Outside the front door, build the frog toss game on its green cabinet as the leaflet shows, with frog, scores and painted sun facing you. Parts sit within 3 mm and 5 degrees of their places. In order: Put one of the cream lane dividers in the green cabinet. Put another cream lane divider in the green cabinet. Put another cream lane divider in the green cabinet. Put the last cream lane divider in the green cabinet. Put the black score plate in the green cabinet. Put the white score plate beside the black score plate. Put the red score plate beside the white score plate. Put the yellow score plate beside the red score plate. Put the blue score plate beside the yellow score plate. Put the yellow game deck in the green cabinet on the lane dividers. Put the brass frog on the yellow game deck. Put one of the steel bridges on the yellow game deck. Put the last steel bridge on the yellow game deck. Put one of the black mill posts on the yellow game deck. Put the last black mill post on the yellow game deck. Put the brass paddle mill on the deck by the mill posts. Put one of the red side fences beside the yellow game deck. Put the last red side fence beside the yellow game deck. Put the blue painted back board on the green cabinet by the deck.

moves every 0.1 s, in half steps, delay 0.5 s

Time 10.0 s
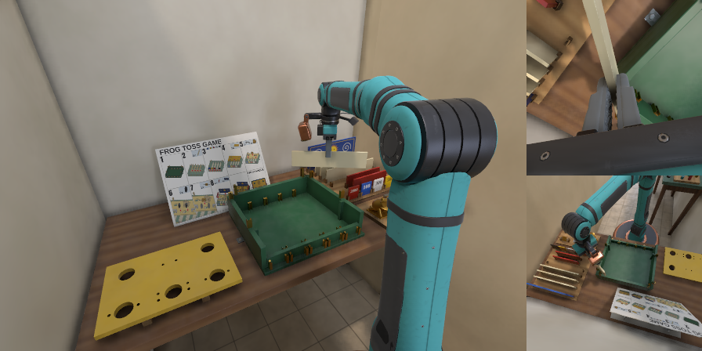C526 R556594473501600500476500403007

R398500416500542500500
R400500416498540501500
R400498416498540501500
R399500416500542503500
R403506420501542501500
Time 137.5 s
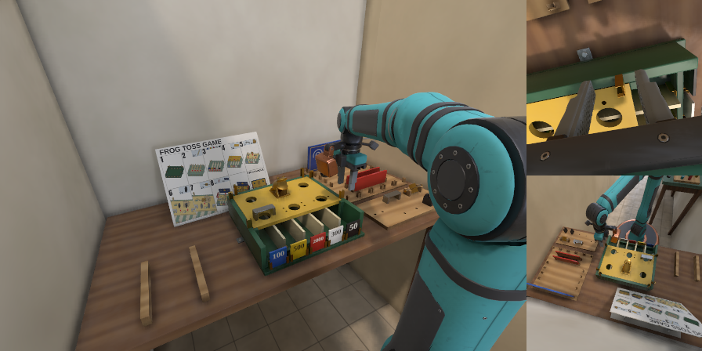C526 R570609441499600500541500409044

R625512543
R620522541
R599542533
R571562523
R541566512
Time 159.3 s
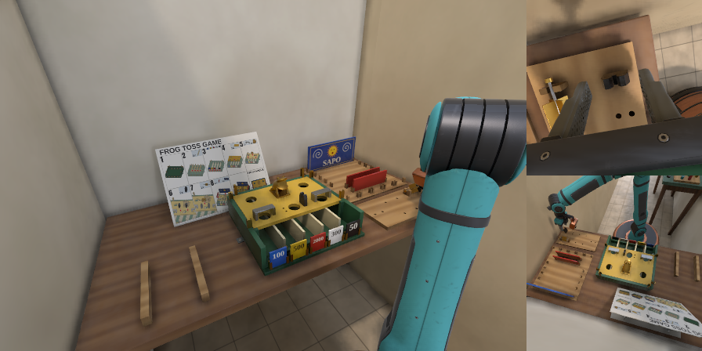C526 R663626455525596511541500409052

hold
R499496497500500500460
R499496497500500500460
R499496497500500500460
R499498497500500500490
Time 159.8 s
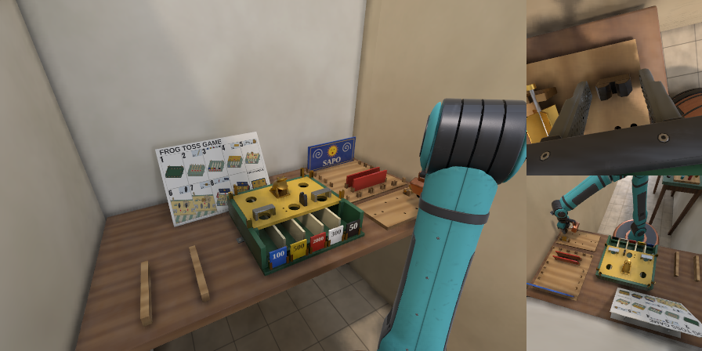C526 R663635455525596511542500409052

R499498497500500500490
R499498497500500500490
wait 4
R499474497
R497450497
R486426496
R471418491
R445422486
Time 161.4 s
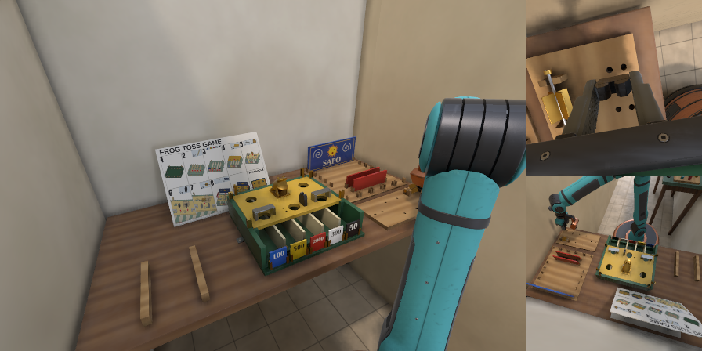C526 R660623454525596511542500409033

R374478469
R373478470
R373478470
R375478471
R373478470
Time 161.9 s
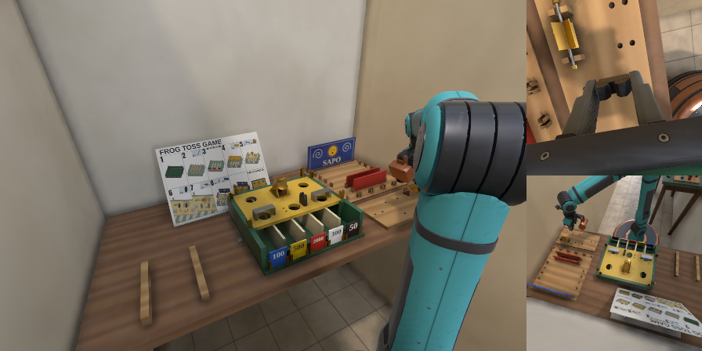C526 R636614449526596511542500409033

R373478471
R373478471
R373478471
R373476470
R374478473
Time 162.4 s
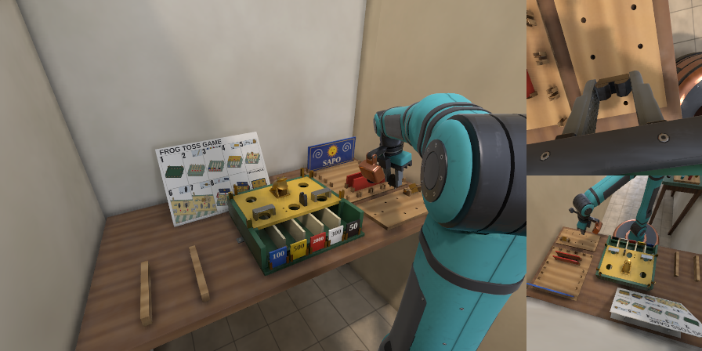C526 R608609443526596511541500409033

R374478473
R375480471
R373478470
R373478470
R372478472
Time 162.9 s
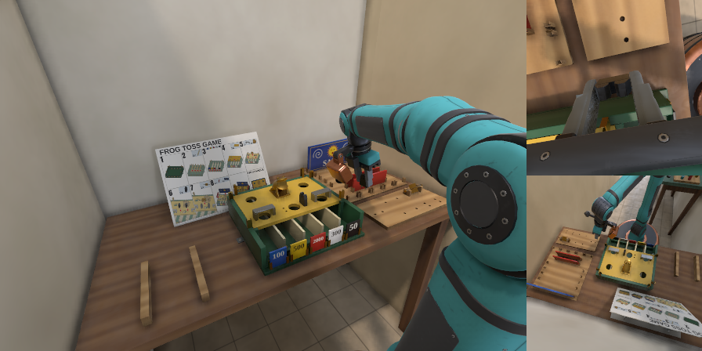C526 R579605436526596511541500409033

R372478472
R372478472
R375482471
R376494472
R384512475
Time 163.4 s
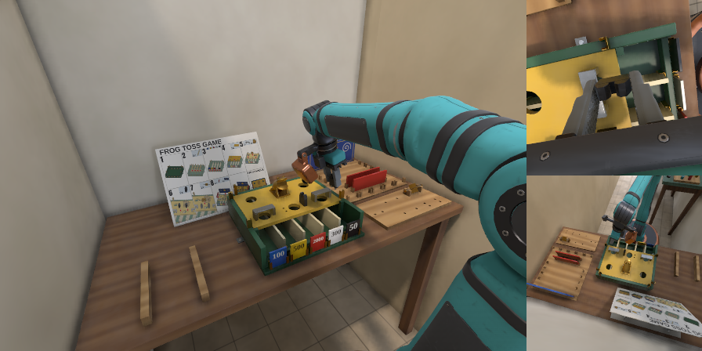C526 R551600430526596511542500409033

R406542479
R434564485
R465570490
R485558495
R496536498
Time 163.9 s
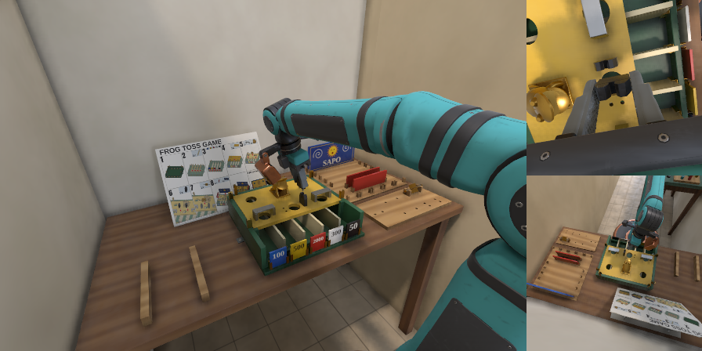C526 R523597424526596512542500409033

hold
hold
hold
hold
hold
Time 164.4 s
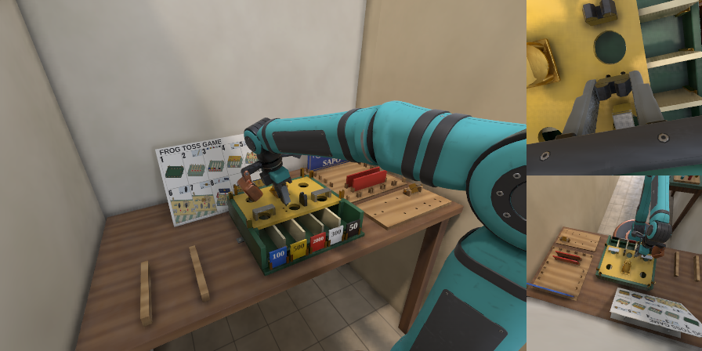C526 R511610422525596511542500409033

hold
R503498499
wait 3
R501504498
R501512498500502500500
R501516498
R501516498
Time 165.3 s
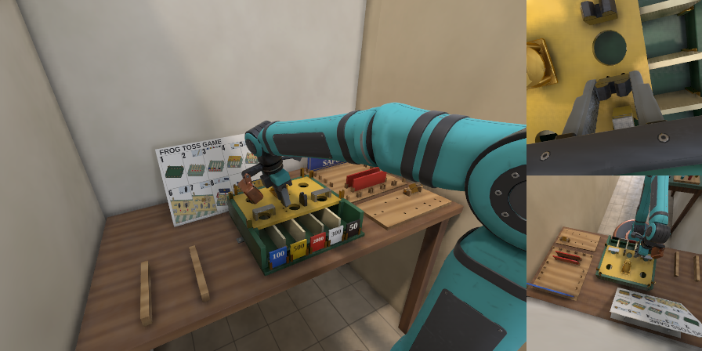C526 R512611422525596511542500409033

R501512498
R501510498
R501510498
R501508498500500500519
R501506498
hold
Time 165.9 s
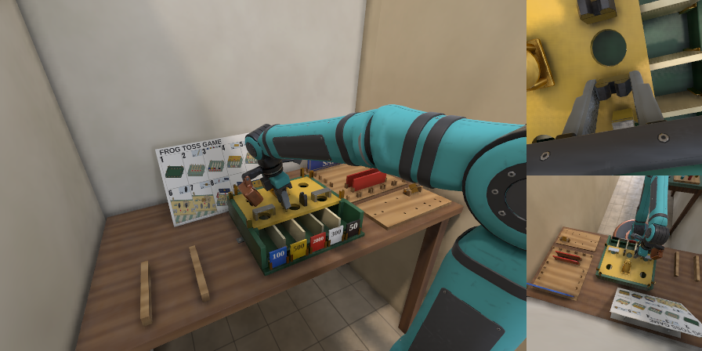C526 R512614422525596511541500409033

hold
hold
hold
R503474499
R504448500
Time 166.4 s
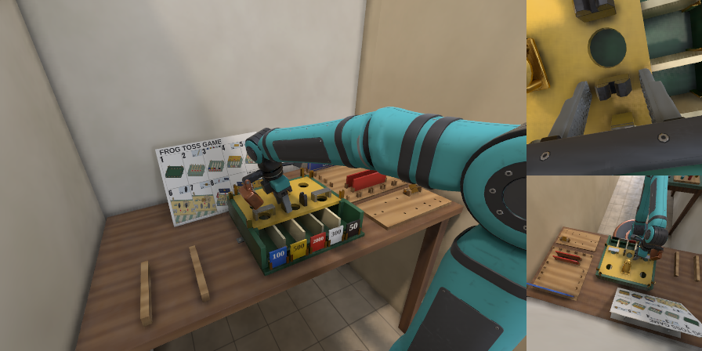C526 R512616422525596511541500409052

R522428505
R543430513
R576454525499500502500
R603484535498500504500
R619504543498500504500
R623510542498500504500
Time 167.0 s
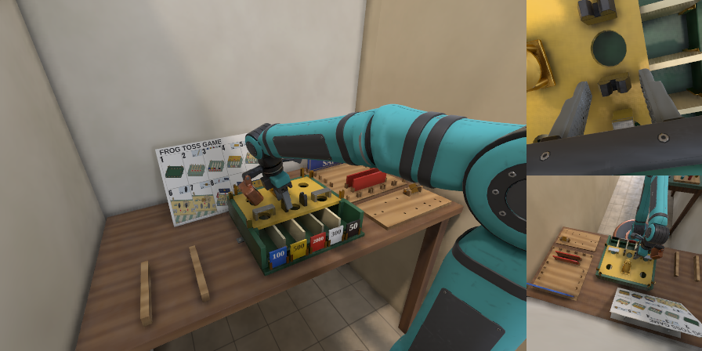C526 R512611422525596511541500409052

R625510543498500504500
R626510541
R625510543499500502500
R623510543499500502500
R623510543500500504500
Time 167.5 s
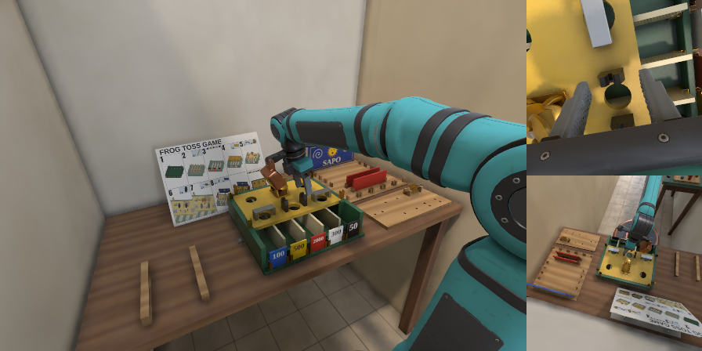C526 R531605429522597510541499409052

R623510543500500504500
R626510542498500504500
R625510544
R625510544499500502500
R624510541499500502500
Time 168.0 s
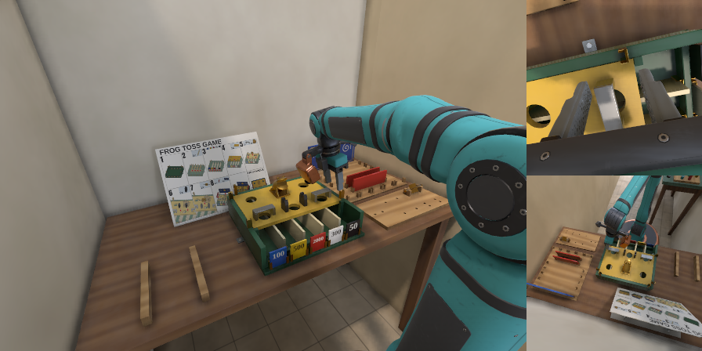C526 R559607439519598508541500409052

R624510541498502504500
R623510543
R623510543498500504500
R624510542
R624510542498500504500
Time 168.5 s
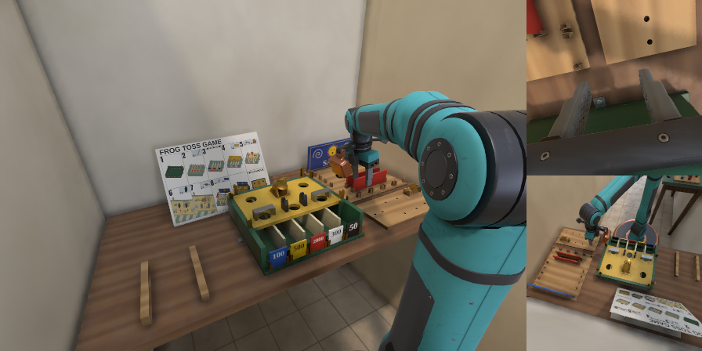C526 R587610449515599507541500409052

R622510542
R622510542498500504500
R622512542
R616520539498500504500
R602532535
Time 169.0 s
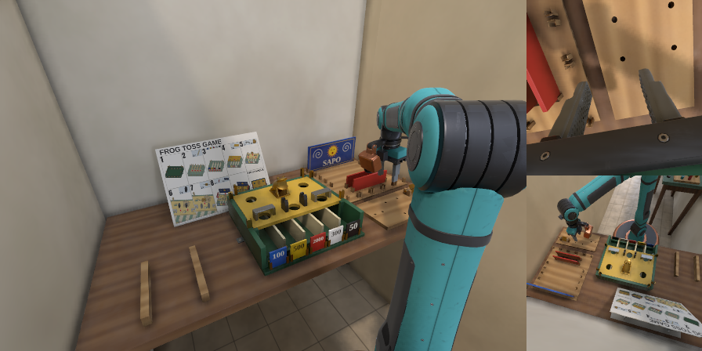C526 R615612459512599505541500409052

R571542523
R537546510
R511532500
hold
R499500497500500500500
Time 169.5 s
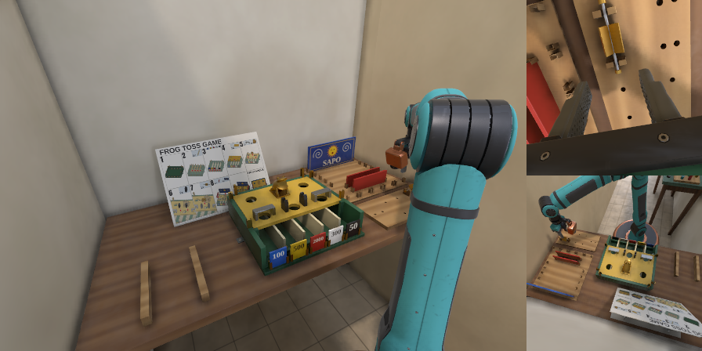C526 R642616468508600504541500409052

R499498497
hold
hold
hold
hold
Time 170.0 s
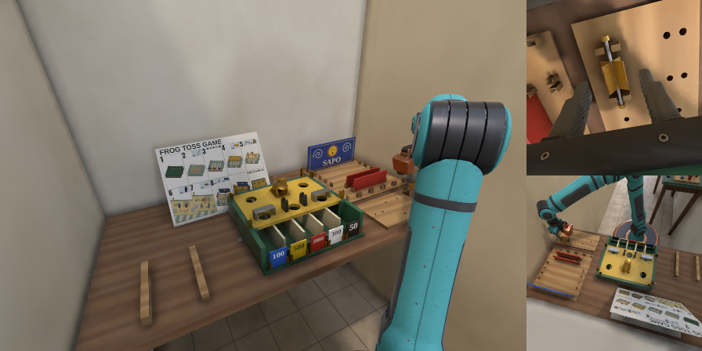C526 R649624471508600504541500409052

R497496497
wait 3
R496514498499500502500
R492530499
R492546499
R495550498
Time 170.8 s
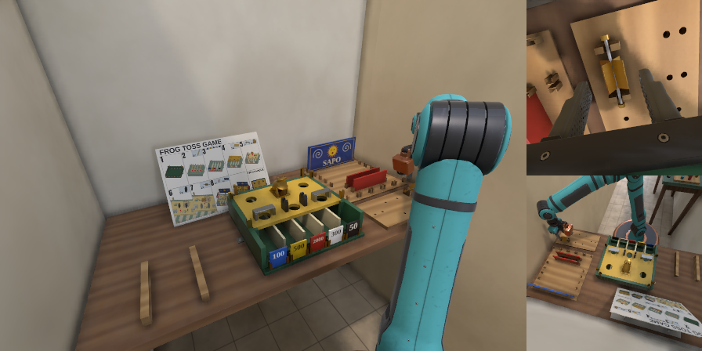C526 R649624471508600504541500409052

R499548497
R501542498
R501526498
hold
hold
R499496497500500500460
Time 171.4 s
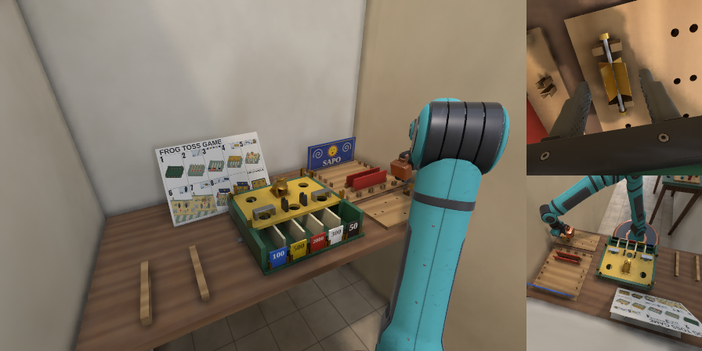C526 R648631471507600503541500409052

R499496497500500500460
R499496497500500500460
R499496497500500500473
hold
hold
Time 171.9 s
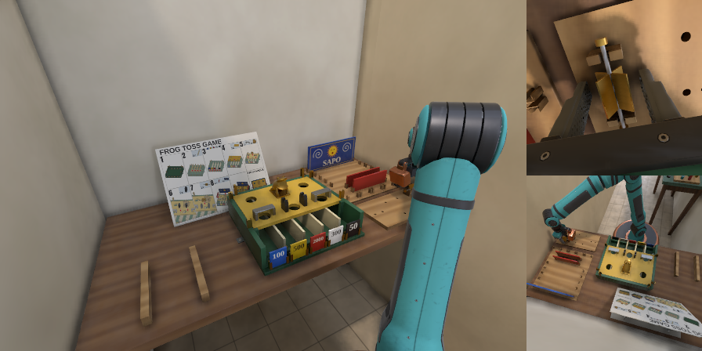C526 R648637471507600503541500409052

R499476497
R495452496
R478432490
R457428483
R426440473
R404454465
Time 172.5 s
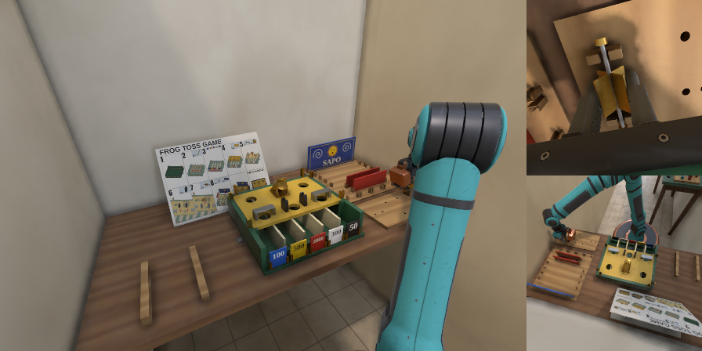C526 R648637471507600503541500409026

R387466458
R384470456
R384472456
R384472456
R383472458
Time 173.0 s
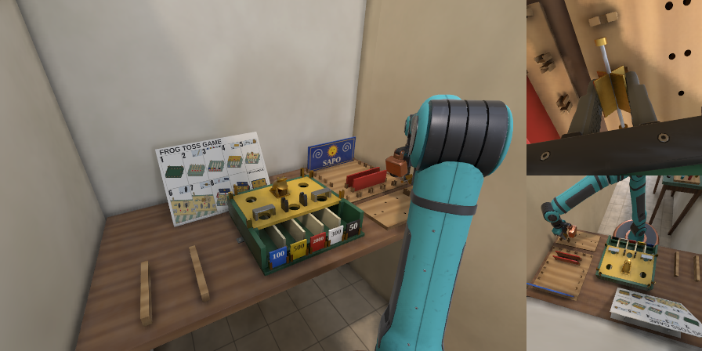C526 R639624468507600503541500409026

R383472458
R381474457
R382472456
R382472456
R384472456
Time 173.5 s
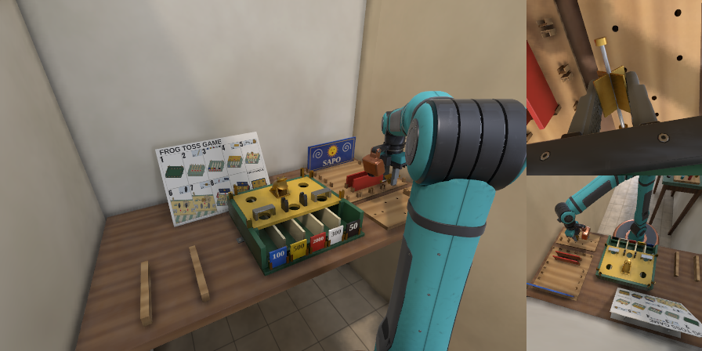C526 R613618459508600503541500409026

R383472458
R383472458
R383472458
R384472456
R384472456
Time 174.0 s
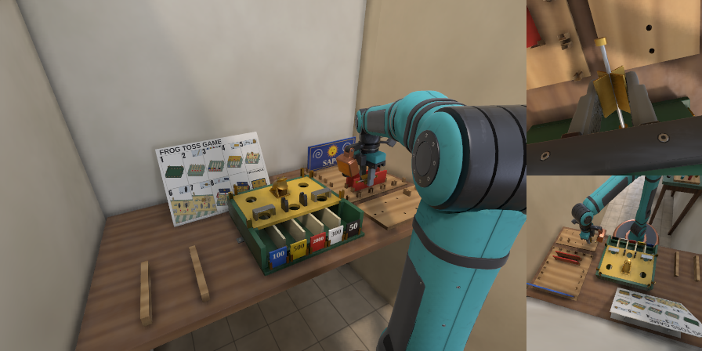C526 R587612449508600503541500409026

R384472456
R383474458
R381474457
R381474457
R385478459
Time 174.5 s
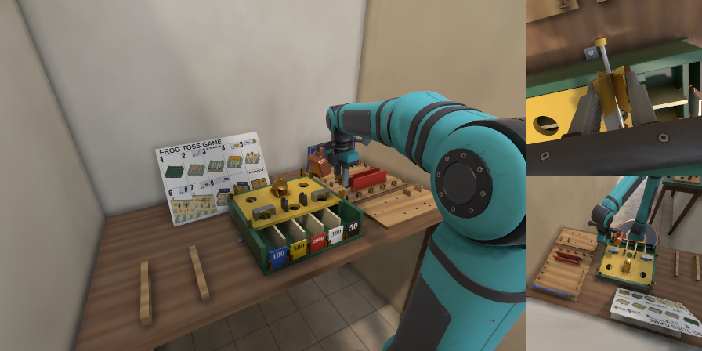C526 R561607440508600503541500409026

R396500462
R413524470
R444544479
R472546489
R491532496
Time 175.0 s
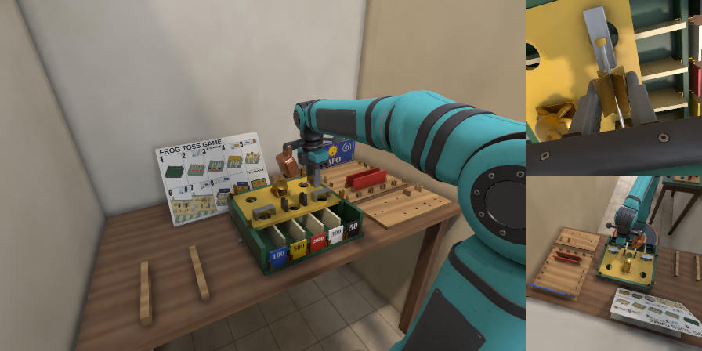C526 R534601431508600503541500409026

hold
hold
hold
hold
hold
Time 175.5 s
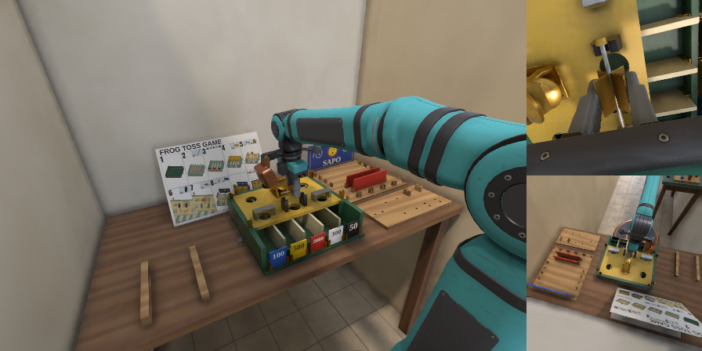C526 R520608426507600503541500409026

R503498499
R503500499
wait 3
R501504498501500498500
R500510500
R500516500
R501516498
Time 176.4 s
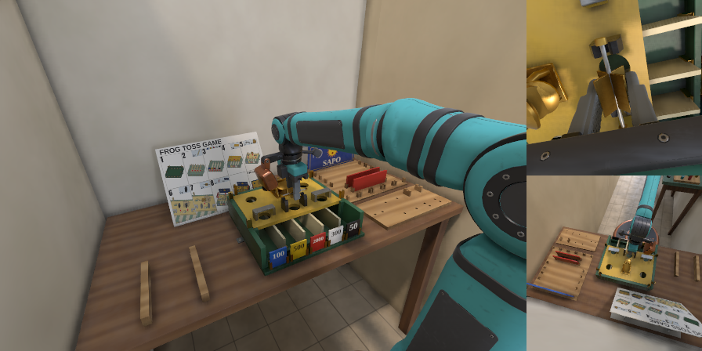C526 R520609426507600503541500409026

R501512498
R501510498
R501514498
R501520498500500500526
R501516498
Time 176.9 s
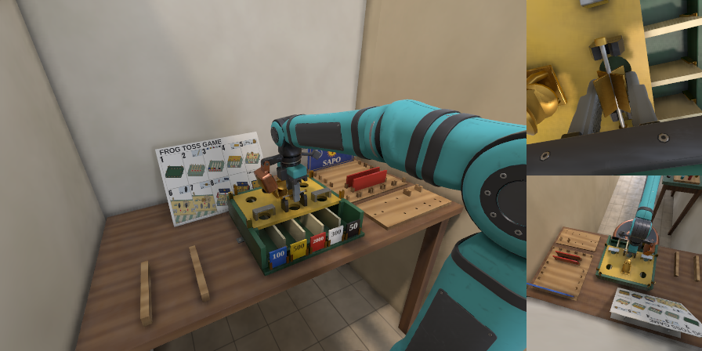C526 R520611426508600503541500409026

R501508498
hold
hold
hold
R501476498
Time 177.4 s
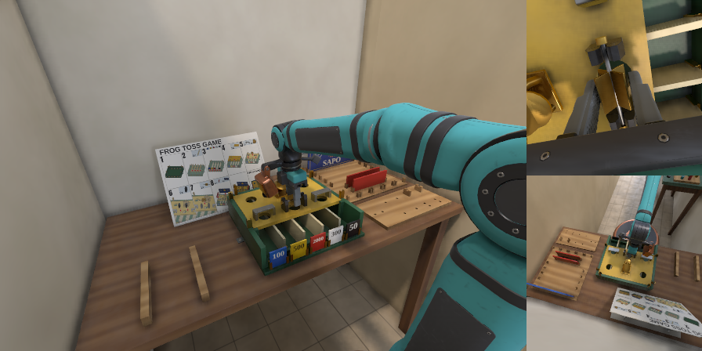C526 R520615426508600503541500409042

R503452499
R507424503
R517414510500500500475
R543436531
R572468550499500502500
R591500565
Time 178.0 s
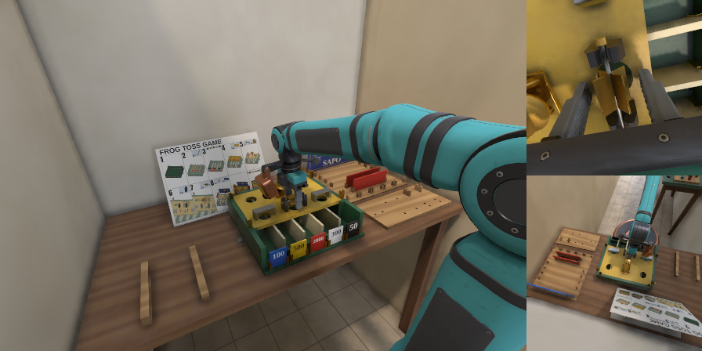C526 R520615426508600503541499409052

R600514570499500502500
R602520570
R602522570499500502500
R602522570
R602522570
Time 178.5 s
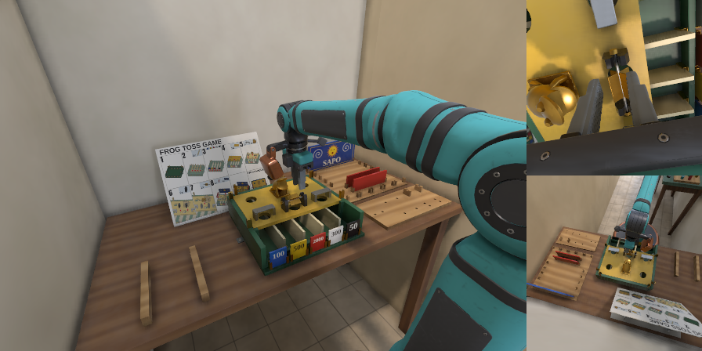C526 R526601431507600503541500409027

R602522570500500500500
R602522570
R602522570499500502500
R600522570
R600522570501500503500
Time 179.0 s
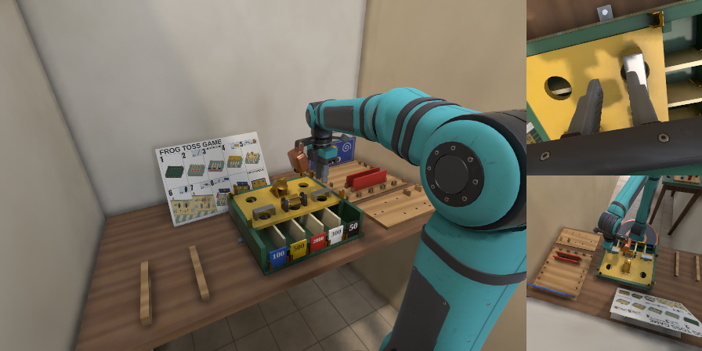C526 R549605447505600502541500409027

R600522570
R602522570
R601522572500500500500
R599522571
R598520569499500502500
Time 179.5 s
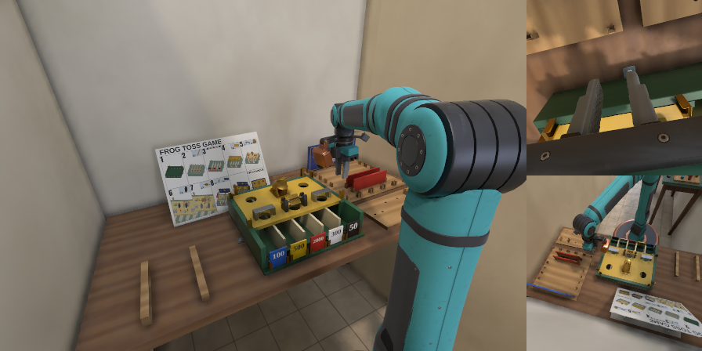C526 R572610463503600501541499409027

R588518562
R579516554
R555512538500500500500
R535506525
R517500510
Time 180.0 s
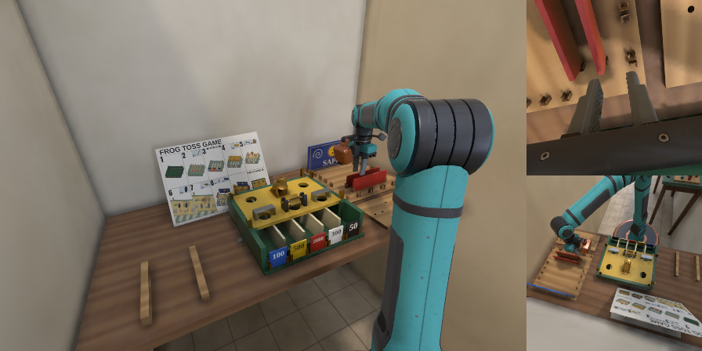C526 R594616479501600500541500409027

hold
hold
hold
hold
hold
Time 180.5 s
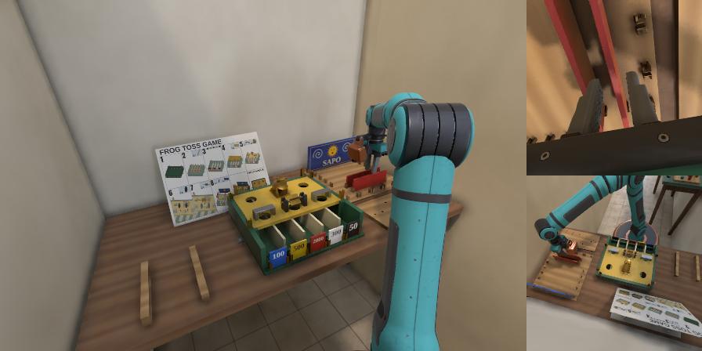C526 R610620491500600500541500409027

hold
R497496497
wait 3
R498518499
R498538499
R498552499
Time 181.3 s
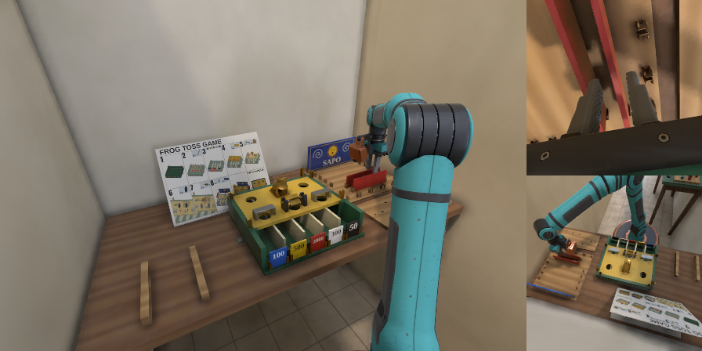C526 R611620491500600500541500409027

R499548497
R500530496
hold
hold
R499496497502500501473
hold
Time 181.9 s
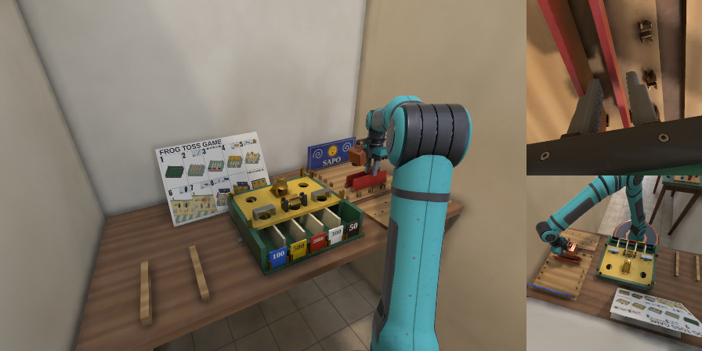C526 R611626491500600500541500409027

hold
hold
hold
hold
R498474499
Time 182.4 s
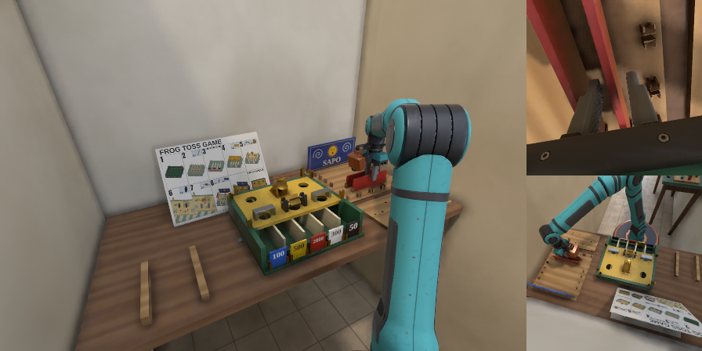C526 R611630491500600500541500409024

R498450499
R497426497
R494414495
R486410492
R475410487500502500500
R462416478500508500500
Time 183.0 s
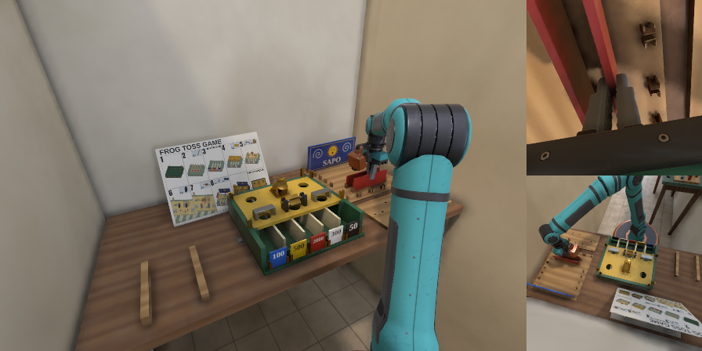C526 R611628491500600500541500409007

R448420470500516500500
R426432459500528500500
R407444452500536500500
R394456444500540500500
R388468442500538500500
